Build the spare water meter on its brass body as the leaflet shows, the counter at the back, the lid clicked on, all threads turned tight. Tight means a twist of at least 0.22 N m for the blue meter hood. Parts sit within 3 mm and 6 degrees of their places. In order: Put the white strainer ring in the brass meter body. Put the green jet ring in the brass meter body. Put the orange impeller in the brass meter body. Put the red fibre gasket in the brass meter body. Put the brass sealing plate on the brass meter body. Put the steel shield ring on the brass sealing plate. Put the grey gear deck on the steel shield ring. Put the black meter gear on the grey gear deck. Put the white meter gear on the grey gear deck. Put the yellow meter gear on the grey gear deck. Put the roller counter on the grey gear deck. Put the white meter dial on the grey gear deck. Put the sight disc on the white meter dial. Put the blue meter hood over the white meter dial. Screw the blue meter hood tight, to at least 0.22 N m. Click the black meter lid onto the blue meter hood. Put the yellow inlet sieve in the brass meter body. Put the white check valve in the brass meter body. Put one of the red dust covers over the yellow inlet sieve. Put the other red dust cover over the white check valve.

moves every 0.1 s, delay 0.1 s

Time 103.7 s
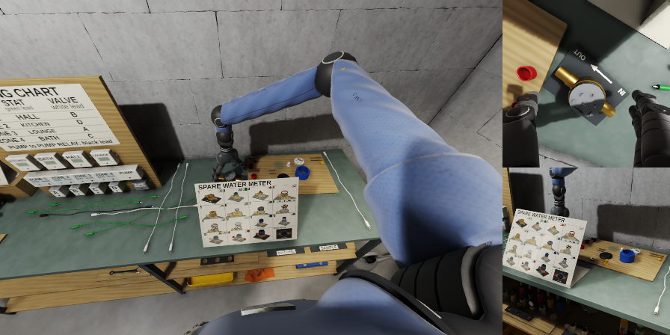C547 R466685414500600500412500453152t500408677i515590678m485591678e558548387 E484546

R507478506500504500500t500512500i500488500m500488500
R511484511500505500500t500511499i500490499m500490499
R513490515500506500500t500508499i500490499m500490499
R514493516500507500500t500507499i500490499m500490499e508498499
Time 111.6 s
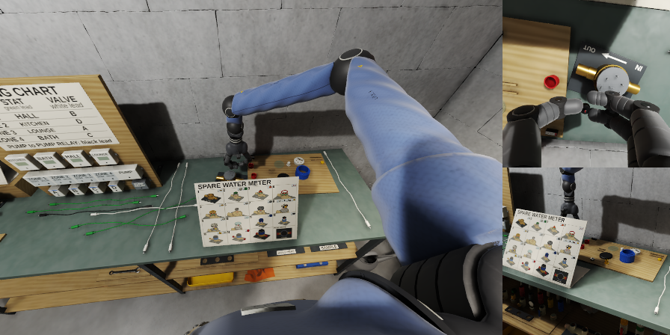C547 R473679418500600500402500482006t500483658i515510659m485514660e565546387 E484546

R478507473500495500500
R489510486499498500500
R497506495
hold
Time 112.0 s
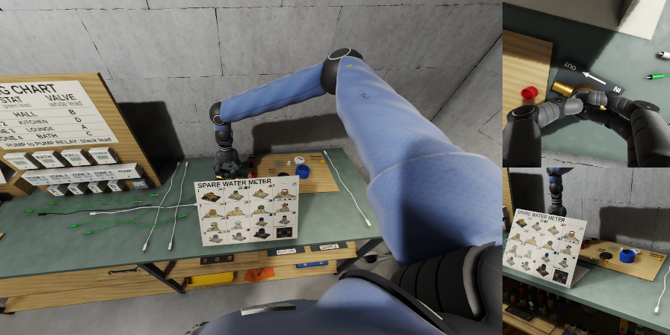C547 R466682409500600500403500475006t500483658i515510659m485514660e560548387 E484546

hold
hold
R498502498
R498506498
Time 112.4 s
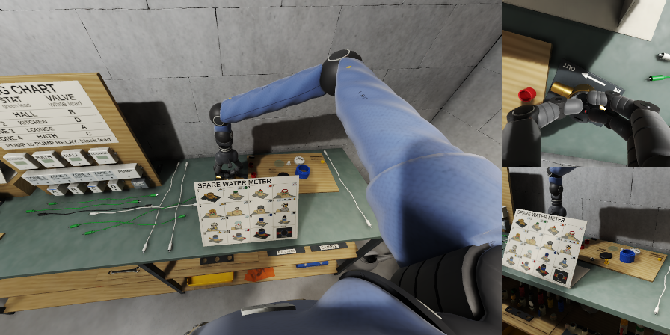C547 R466683409500600500403500475006t500483658i515510659m485514660e560548387 E484546

R499508498e496504502
R500506499e498503501
R499502499
R500501498
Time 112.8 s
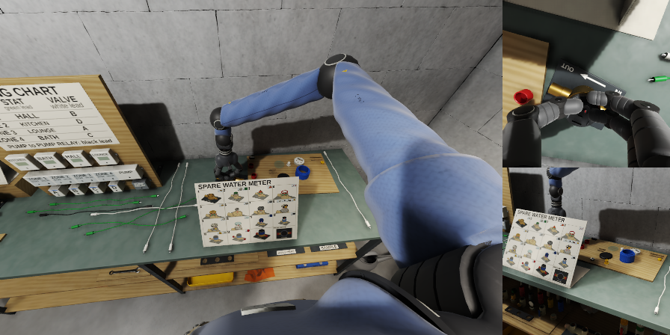C547 R466688408500600500403500475006t500483658i515510659m485514660e559552387 E484546

hold
hold
R499499499
hold
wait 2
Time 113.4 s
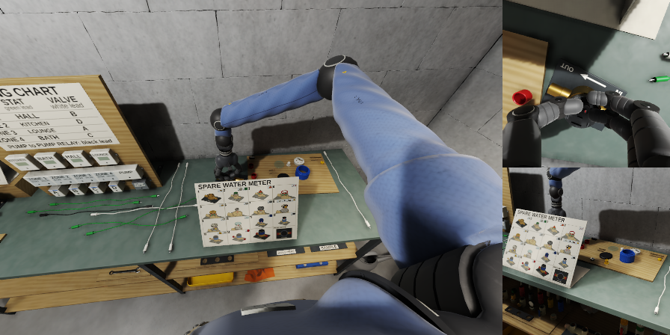C547 R466688408500600500403500475006t500483658i515510659m485514660e559552387 E484546

Rt500501500m500499500
Rt500499500m500499500
Rt500498500i500502500m500502500
Rt500497500i500503500m500503500
Rt500497500i500503500m500503500
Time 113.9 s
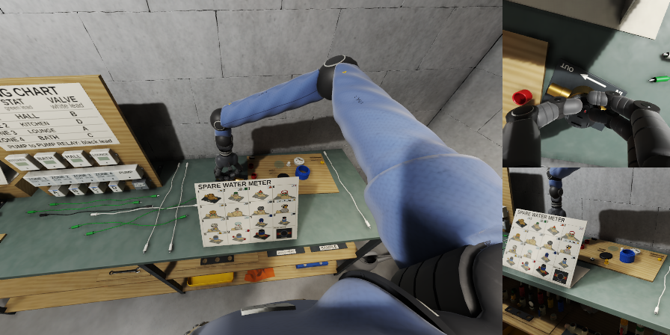C547 R466688408500600500403500475009t500482658i515511659m485515660e559552387 E484546

Rt500499500i500505501
Ri500505501
Rt500501500
hold
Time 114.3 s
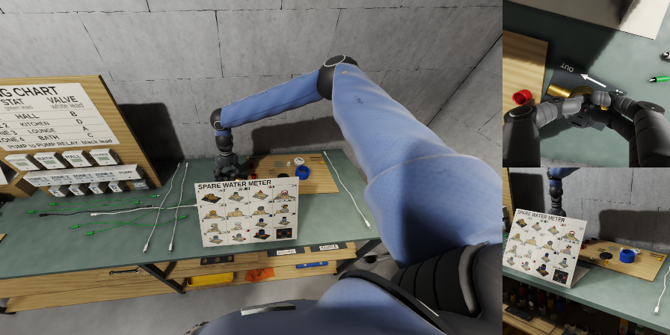C547 R466688408500600500403500475014t500481658i515517660m485517660e559552387 E484546

hold
R500491499
R503483498t500496500i500504500m500504500
R517479496500497500500t500494500i500507500m500507500
R533482493500494500500t500494500
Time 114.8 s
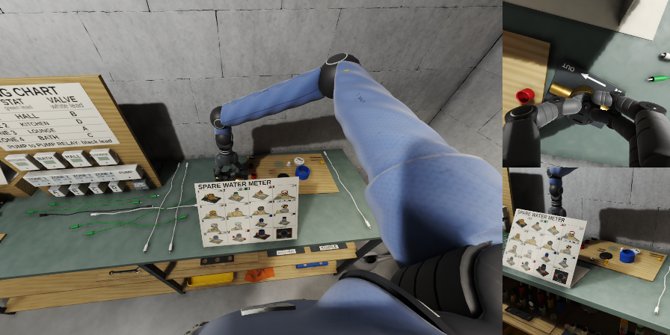C547 R466685408500600500403500475015t500480658i515518660m485518660e561550387 E484546

R545489492500493500500e540489494
R548496492500492500500e543492492
R548502492500491500500e542497491
R548505491500491499500e542500490
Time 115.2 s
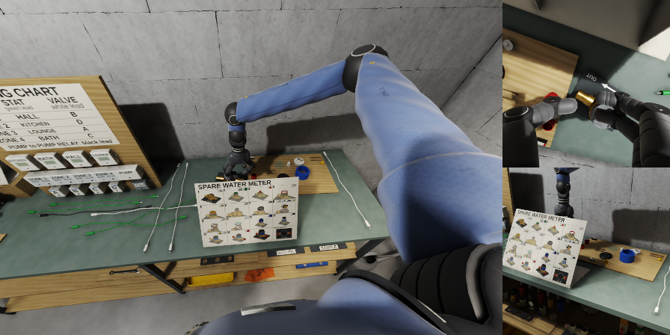C547 R486680405499600500407500464027t500474658i515524660m485524660e582544384 E484546

R548504492500490499500e540498489
R548506491500490499500e542501487
R548505492500490500500e543501485
R549507491499491500500e541502484
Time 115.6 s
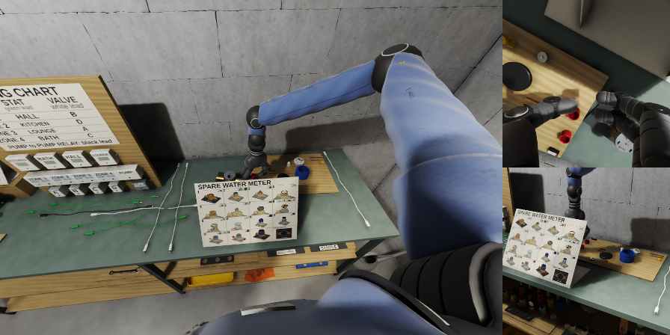C547 R507683402500600501413500450027t500474658i515524660m485524660e600543378 E484546

R549507491500492499500
R547508491500493499500e544511480
R542508492500495500500e542519479
R536509494e535518481
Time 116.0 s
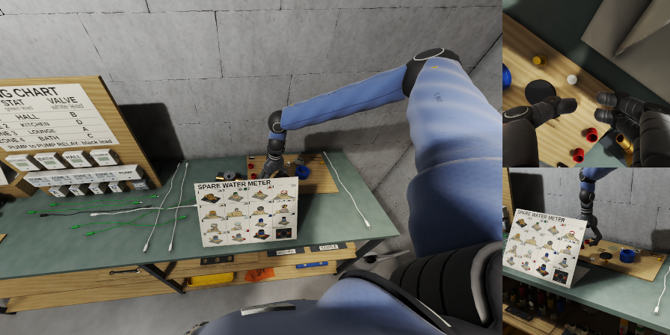C547 R527687399500600500420500441027t500474658i515524660m485524660e618547370 E484546

R521505496500499499500
hold
hold
hold
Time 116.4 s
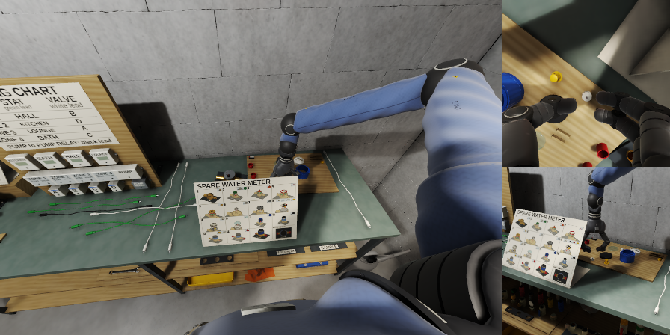C547 R534689398500600500421500439027t500474658i515524660m485524660e622548367 E484546

R499507498
R499516498
R498521499
R498520500
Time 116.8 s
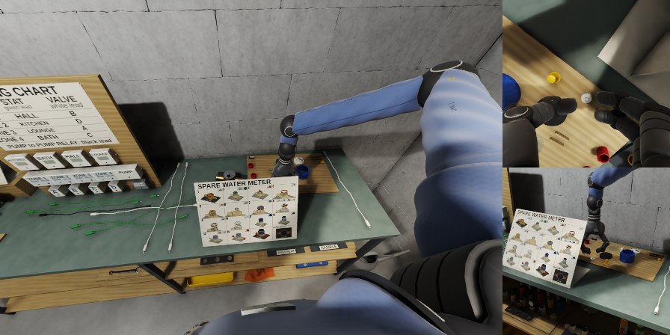C546 R534692398500600500421500439027t500474658i515524660m485524660e622550368 E484546

R499518499
R500517498e496511502
R500512498e496506502
R499506499
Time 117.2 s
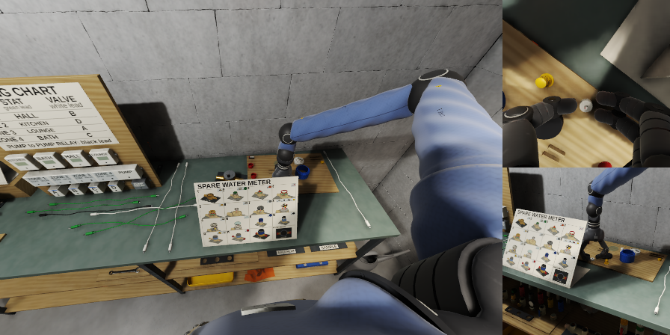C547 R534702398501600500421500439027t500474658i515524660m485524660e619556370 E484546

R499502499
hold
hold
Rt500506500i500496500m500496500
